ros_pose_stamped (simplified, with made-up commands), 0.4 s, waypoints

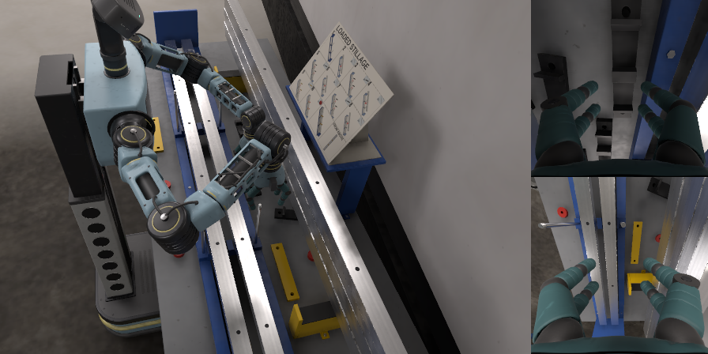R 396 -360 360, 0 0 -100, 100 1 0, 62, tips 19 -39 131, 19 39 131, -19 39 131, -19 -39 131. L 470 63 67, 0 0 -100, -100 -7 0, 55, tips 18 36 131, 19 -36 131, -19 -36 131, -19 36 131. Base. Camera 136 -1065 1265, 23 64 -74, 96 -25 8
right_pose: {position: {x: 0.3963, y: -0.3602, z: 0.3602}, orientation: {x: 0.704, y: 0.710, z: 0.001, w: 0.001}}
right_gripper: {position: 0.0617}
right_thumb: {thumb_x: 0.0186, thumb_y: -0.0388, thumb_z: 0.1308}
right_index: {index_x: 0.0186, index_y: 0.0391, index_z: 0.1312}
right_middle: {middle_x: -0.0186, middle_y: 0.0390, middle_z: 0.1313}
right_ring: {ring_x: -0.0186, ring_y: -0.0389, ring_z: 0.1308}
left_pose: {position: {x: 0.4696, y: 0.0629, z: 0.0668}, orientation: {x: -0.731, y: 0.682, z: -0.001, w: 0.002}}
left_gripper: {position: 0.0554}
left_thumb: {thumb_x: 0.0184, thumb_y: 0.0356, thumb_z: 0.1309}
left_index: {index_x: 0.0186, index_y: -0.0360, index_z: 0.1310}
left_middle: {middle_x: -0.0186, middle_y: -0.0360, middle_z: 0.1309}
left_ring: {ring_x: -0.0186, ring_y: 0.0357, ring_z: 0.1311}
base: {forward: 0.0000, left: 0.0000, turn_left: 0.000}

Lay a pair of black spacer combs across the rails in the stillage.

right_pose: {position: {x: 0.3964, y: -0.3605, z: 0.3600}, orientation: {x: 0.704, y: 0.710, z: 0.001, w: 0.001}}
right_gripper: {position: 0.0616}
right_thumb: {thumb_x: 0.0186, thumb_y: -0.0390, thumb_z: 0.1308}
right_index: {index_x: 0.0186, index_y: 0.0388, index_z: 0.1312}
right_middle: {middle_x: -0.0186, middle_y: 0.0387, middle_z: 0.1312}
right_ring: {ring_x: -0.0186, ring_y: -0.0396, ring_z: 0.1306}
left_pose: {position: {x: 0.4678, y: 0.0626, z: 0.0155}, orientation: {x: -0.731, y: 0.682, z: 0.001, w: 0.001}}
left_gripper: {position: 0.0558}
left_thumb: {thumb_x: 0.0184, thumb_y: 0.0358, thumb_z: 0.1309}
left_index: {index_x: 0.0186, index_y: -0.0363, index_z: 0.1310}
left_middle: {middle_x: -0.0186, middle_y: -0.0364, middle_z: 0.1309}
left_ring: {ring_x: -0.0186, ring_y: 0.0361, ring_z: 0.1311}
base: {forward: 0.0001, left: 0.0000, turn_left: 0.000}
